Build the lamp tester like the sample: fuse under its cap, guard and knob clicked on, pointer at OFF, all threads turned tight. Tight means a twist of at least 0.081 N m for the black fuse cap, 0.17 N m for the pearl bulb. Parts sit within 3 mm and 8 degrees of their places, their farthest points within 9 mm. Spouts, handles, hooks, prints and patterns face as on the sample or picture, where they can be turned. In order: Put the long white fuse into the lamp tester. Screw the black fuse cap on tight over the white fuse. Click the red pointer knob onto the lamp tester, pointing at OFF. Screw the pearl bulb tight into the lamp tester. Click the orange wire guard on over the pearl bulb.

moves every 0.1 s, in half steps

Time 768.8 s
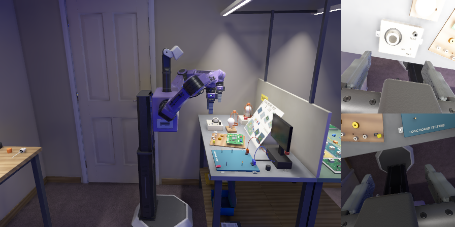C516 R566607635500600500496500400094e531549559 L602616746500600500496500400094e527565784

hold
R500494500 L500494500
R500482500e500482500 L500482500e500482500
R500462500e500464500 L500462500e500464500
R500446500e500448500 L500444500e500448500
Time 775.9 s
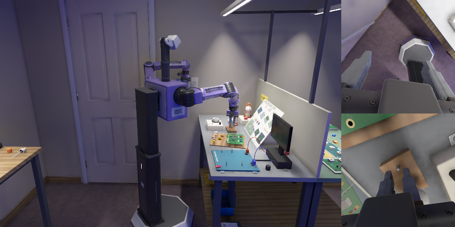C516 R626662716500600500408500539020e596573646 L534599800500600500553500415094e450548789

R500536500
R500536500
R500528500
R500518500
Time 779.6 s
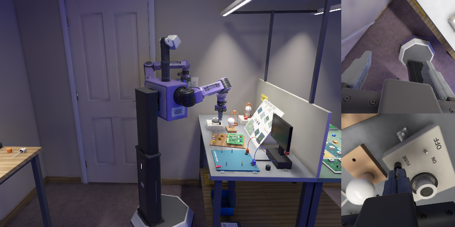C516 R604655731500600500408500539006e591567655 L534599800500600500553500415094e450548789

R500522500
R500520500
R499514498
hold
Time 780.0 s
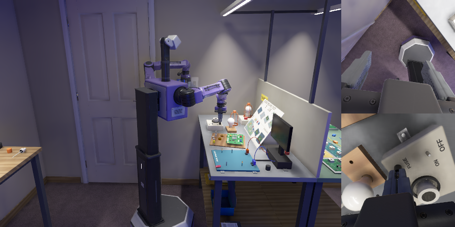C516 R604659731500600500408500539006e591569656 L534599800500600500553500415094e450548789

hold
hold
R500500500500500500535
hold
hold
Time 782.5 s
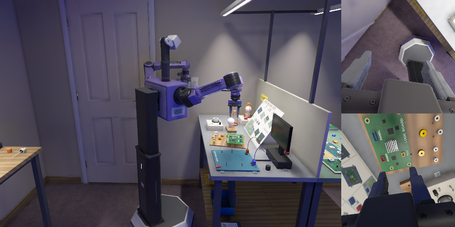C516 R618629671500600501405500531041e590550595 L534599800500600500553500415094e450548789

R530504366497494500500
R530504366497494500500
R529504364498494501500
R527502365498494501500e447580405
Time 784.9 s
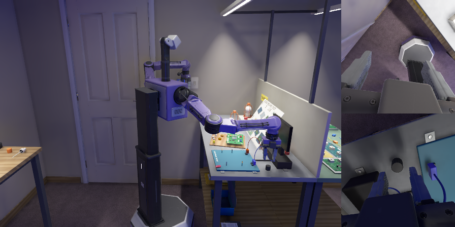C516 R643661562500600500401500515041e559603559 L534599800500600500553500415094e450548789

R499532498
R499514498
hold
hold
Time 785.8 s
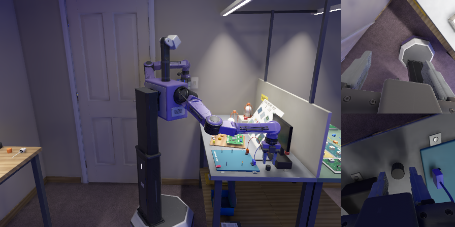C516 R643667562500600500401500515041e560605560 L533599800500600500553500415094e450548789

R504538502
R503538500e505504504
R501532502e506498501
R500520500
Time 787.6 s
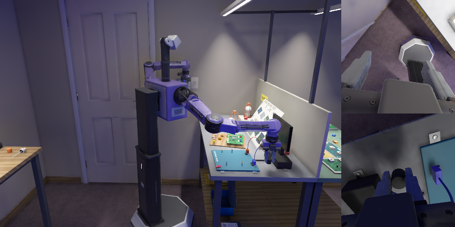C516 R644661563501600500401501514027e560601558 L534599800500600500553500415094e450548789

R494370522501492502500
R493370530501486502500
R490376547501480502500
R487386562498474501500
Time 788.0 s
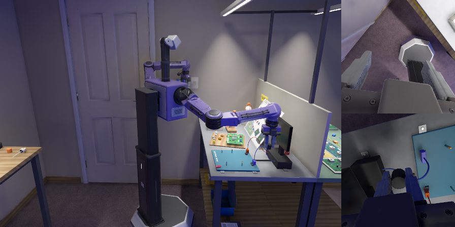C516 R643639567501600500400501507027e560594556 L534599800500600500553500415094e450548789

R480404584498464501500
R476424602500456503500
R473452617501450502500
R472476626501446502500
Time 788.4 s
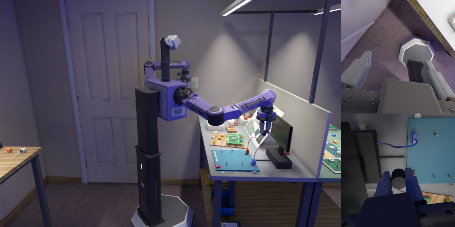C516 R640626581500600499401500487027e562590556 L533599800500600500553500415094e450548789

R470492630501444502500
R469498633501442502500
R469500633503442500500
R469500633502442499500
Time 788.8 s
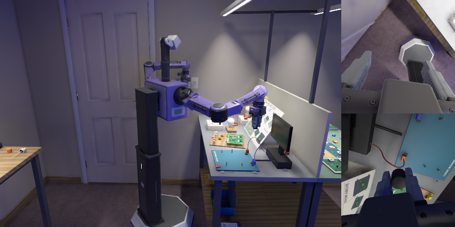C516 R634624605500600499412499452027e567586559 L534599800500600500553500415094e450548789

R469500633502442499500
R469500633500442500500
R469500633501444502500
R471500631503444500500
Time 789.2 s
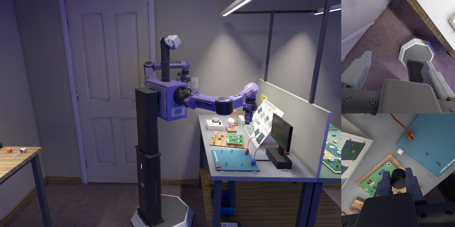C516 R629624628500600499433499426027e575577564 L534599800500600500553500415094e450548789

R471502631503444500500
R472500633503442500500
R470500634503442500500
R470500634503442500500
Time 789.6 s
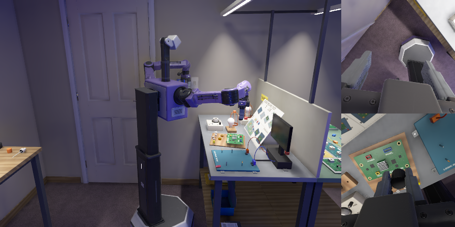C516 R624624647500600499458499409027e585566576 L534599800500600500553500415094e450548789

R470500634502444499500
R469500633502444499500
R469500633502442499500
R472498633503442500500
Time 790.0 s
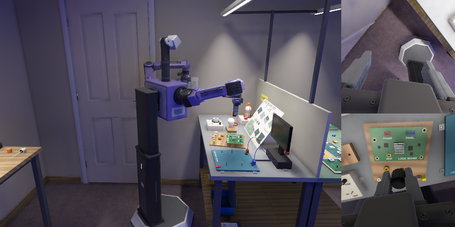C516 R618624673500600499494499400027e593558594 L534599800500600500553500415094e450548789

R472498633501442502500
R472500633501444502500
R472500633502444499500
R472500633502444499500
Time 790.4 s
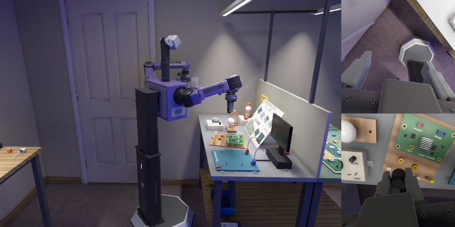C516 R613624695499600499528499404027e597555615 L534599800500600500553500415094e450548789

R471504631502444499500
R471512629502444499500
R475530621502448499500
R480548610502452499500
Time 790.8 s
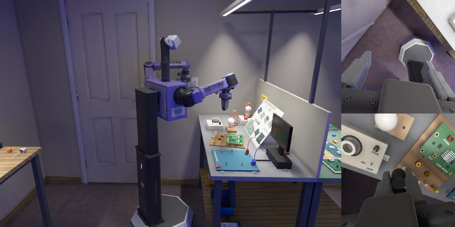C516 R608626717500600499557499418027e596556636 L533599800500600500553500415094e450548789

R482572590502462499500
R487588570502470499500
R492600546502480499500
R498598527502488499500
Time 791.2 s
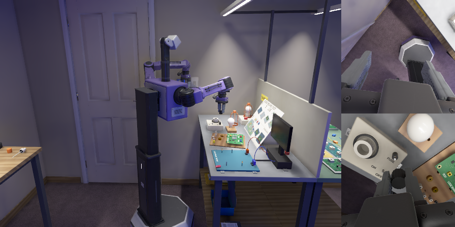C516 R605640730500600499572500431027e593565650 L533599800500600500553500415094e450548789

R502582513
R504558505
R503532500
R502514499502500499500
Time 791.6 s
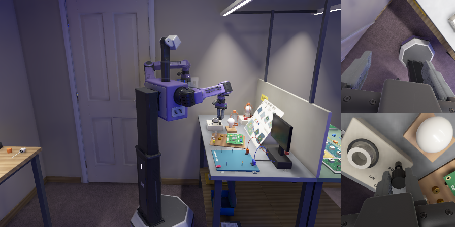C516 R605651732500600499574500432027e593571653 L534599800500600500553500415094e450548789

hold
R500500500
hold
R500500500
R500508500
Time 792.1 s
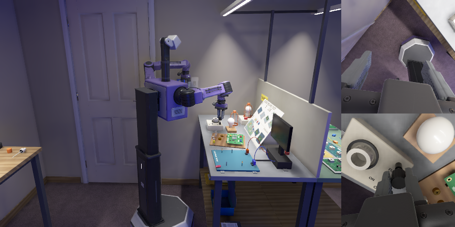C516 R605652732500600500574500432027e593572653 L534599800500600500553500415094e450548789

R500518500
R499526498
R500528500
R500524500
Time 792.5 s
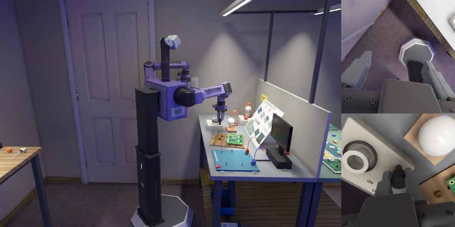C516 R605656732500600500574500432027e593574653 L534599800500600500553500415094e450548789

R500522500500504500500
R500514500500526500500
R500506500500554500500
R500504497500586500500
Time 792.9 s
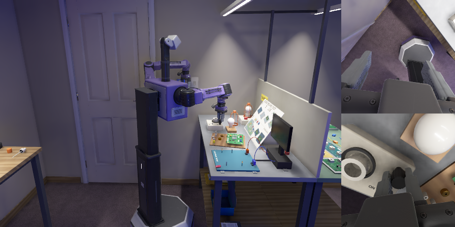C516 R605658732500600500560500420027e593575654 L534599800500600500553500415094e450548789

R500504497500610500500
R500504497502626499500
R499504496502632499500
R499504496502632499500
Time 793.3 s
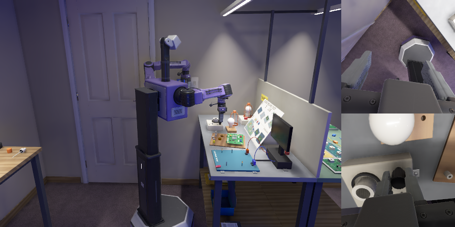C516 R606658731500600500492500400027e594576653 L533599800500600500553500415094e450548789

R498504494500632500500
R496504495501632502500
R496504495503632500500
R495504496502632499500
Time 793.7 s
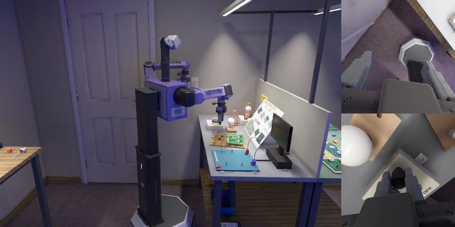C516 R605658730500600500425500434026e594577651 L533599800500600500553500415094e450548789

R493504498502632499500
R494504499502634499500
R493504500502634499500
R494504502502632499500
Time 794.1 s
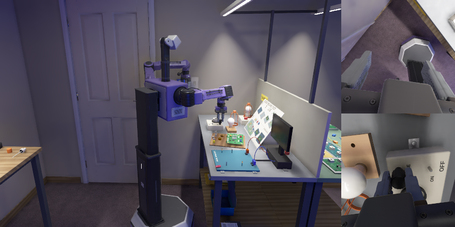C516 R604658730500600500400500506026e595578651 L533599800500600500553500415094e450548789

R494504502502632499500
R495504504502632499500
R495504504502632499500
R496504505502632499500
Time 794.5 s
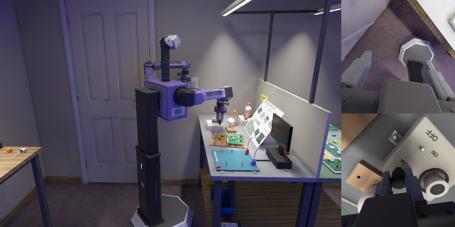C516 R603658730500600500433500574026e595579650 L533599800500600500553500415094e450548789

R496504505502632499500
R498504507500634500500
R499504506500634500500
R499504506500634500500
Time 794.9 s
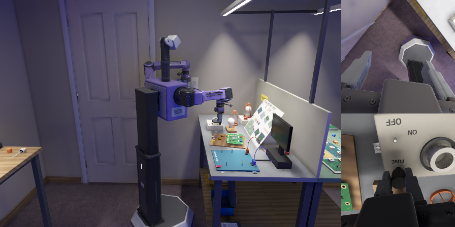C516 R603658731500600500495500600026e595581650 L533599800500600500553500415094e450548789

R500504507502632499500
R502504506502632499500
R504504505503632500500
R504504505503632500500e500524500
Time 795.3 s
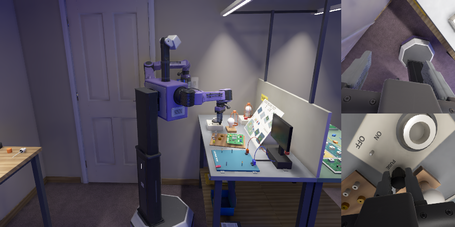C516 R603658732500600500566500575026e594583651 L533599800500600500553500415094e450548789

R505504504503632500500
R504504502502634499500
R504504502502630499500
R503504500502614499500
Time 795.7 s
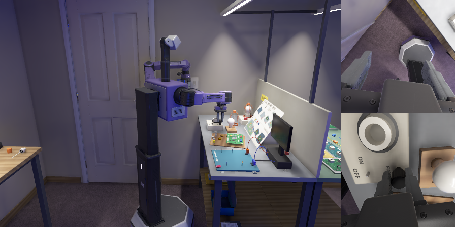C516 R604658732500600499600500498026e594587651 L534599800500600500553500415094e450548789

R503504500502590499500
R502502499502556499500
R500502500502528499500
hold
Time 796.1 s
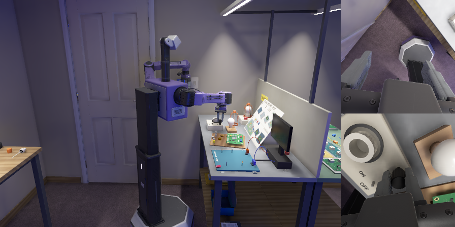C516 R605658732500600500594500466026e594588650 L534599800500600500553500415094e450548789

hold
hold
R499502498500474500510
R499502498500446500508
R498502497500410500500
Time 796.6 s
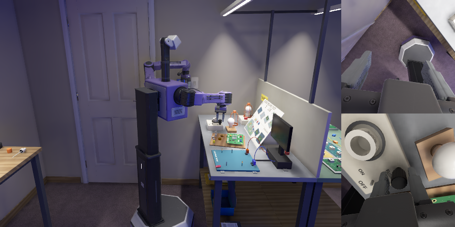C516 R605659732500600500597500478036e594588650 L534599800500600500553500415094e450548789

R499500496500388500500
R498500494500372500500
R499498496500368500500
R499498496500366500500
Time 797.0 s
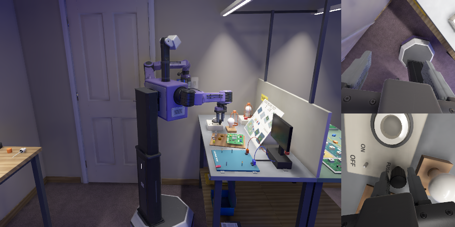C516 R604659731500600500589500546034e595585650 L534599800500600500553500415094e450548789

R500500497500368500500
R499500498500368500500
R500500500500368500500
R500498500500366500500
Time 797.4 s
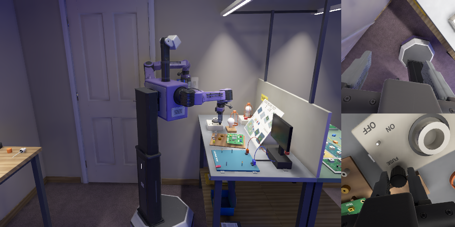C516 R604659731500600500531500595034e595583650 L534599800500600500553500415094e450548789

R500498500499366498500
R500498500500366500500
R499500498500366500500
R500498500500368500500
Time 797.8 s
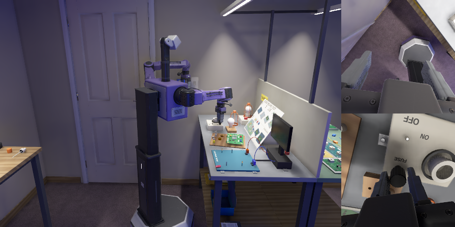C516 R604659731500600500454500589034e595581651 L533599800500600500553500415094e450548789

R500500500500368500500
R500500500500366500500
R500500500500366500500
R500498500500366500500
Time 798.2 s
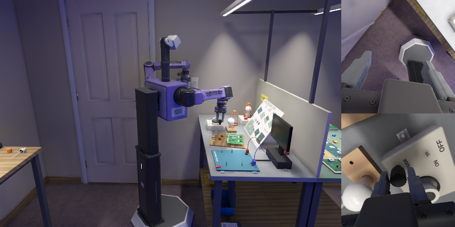C516 R604659731500600500404500530034e594579651 L534599800500600500553500415094e450548789

R500498500499368498500
R500498500500368500500
R499500498500366500500
R500500500500366500500
